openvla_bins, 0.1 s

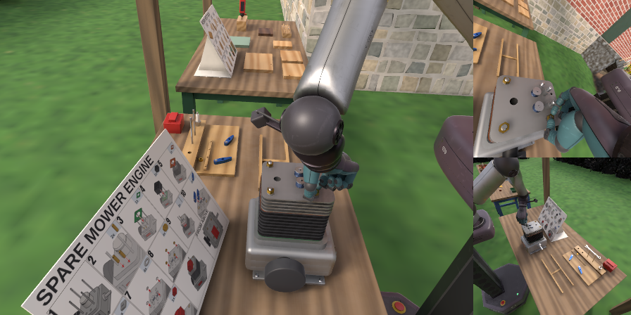R 154 70 605, -3 80 59, 66 -43 61, 1, tips 18 34 107, 19 58 109, 7 43 75, -10 40 66, -21 39 59. Base. Camera 628, 3 -81 -59

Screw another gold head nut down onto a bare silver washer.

128 128 128 127 158 151 0 128 128 127 128 128 127 128 128 128 128 128 128 128 128 128 128 128 128
